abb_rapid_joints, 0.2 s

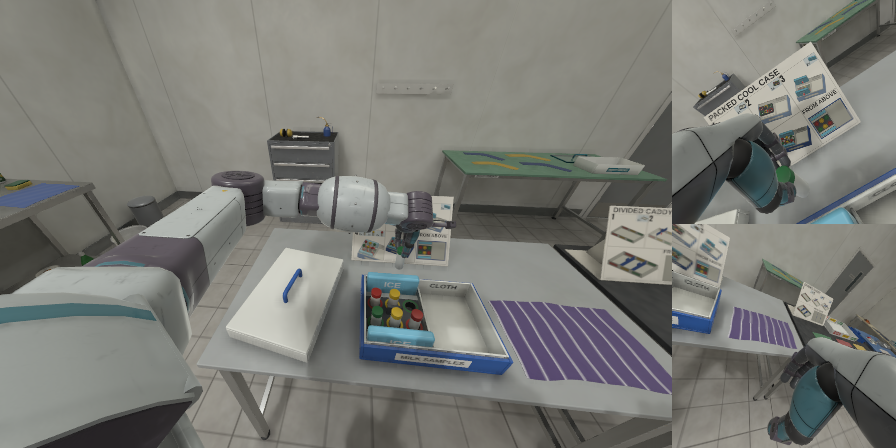R joints 86 102 -82 139 55 -52 51, 460 -424 232, 1 0 -100, 100 0 1, 60, tips 22 18 153, 30 98 155, 6 98 155. L joints 95 47 -89 100 44 -83 91, 783 256 181, 0 0 -100, -84 -55 0, 25, tips 22 -34 153, 30 -79 154, 6 -79 155. Torso joints 525. Base. Head 39 34. Camera 150 56 699, 65 52 -56, 63 -78 0
T_ROB_R: MoveAbsJ [85.5,101.6,-82.1,139.1,54.8,-51.5,51.0], vmax, fine, tool0;
T_ROB_R: g_MoveTo 60.2;
T_ROB_R: Set_thumb [21.7,17.7,153.5];
T_ROB_R: Set_index [29.7,98.4,154.9];
T_ROB_R: Set_middle [5.9,98.2,154.5];
T_ROB_L: MoveAbsJ [95.5,47.4,-89.3,100.1,44.2,-83.3,90.5], vmax, fine, tool0;
T_ROB_L: g_MoveTo 24.7;
T_ROB_L: Set_thumb [21.8,-33.9,152.9];
T_ROB_L: Set_index [29.8,-78.8,154.5];
T_ROB_L: Set_middle [5.7,-79.1,155.0];
Set_torso [525.2];
Set_base [0.0,0.0,0.0];
Set_head [38.9,33.8];

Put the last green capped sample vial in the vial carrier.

T_ROB_R: MoveAbsJ [85.6,101.7,-81.9,139.2,54.9,-51.6,50.9], vmax, fine, tool0;
T_ROB_R: g_MoveTo 59.6;
T_ROB_R: Set_thumb [21.7,17.9,153.4];
T_ROB_R: Set_index [29.7,98.7,154.9];
T_ROB_R: Set_middle [5.9,98.5,154.5];
T_ROB_L: MoveAbsJ [98.3,46.9,-88.2,105.2,46.4,-89.0,92.0], vmax, fine, tool0;
T_ROB_L: g_MoveTo 9.7;
T_ROB_L: Set_thumb [21.9,-44.4,150.8];
T_ROB_L: Set_index [29.7,-72.2,152.6];
T_ROB_L: Set_middle [6.4,-73.2,153.1];
Set_torso [524.2];
Set_base [-0.1,0.0,0.0];
